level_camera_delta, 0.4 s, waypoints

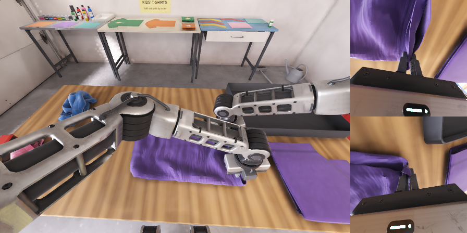R 233 481 300, 36 93 -1, 93 -36 -3, 5. L 232 482 160, 21 98 0, 98 -21 0, 10. Base. Head 0 48. Camera 518, 0 74 67, 100 0 0

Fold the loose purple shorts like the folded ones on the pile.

R490466501500500506499 L488465500500502498496 B500500500
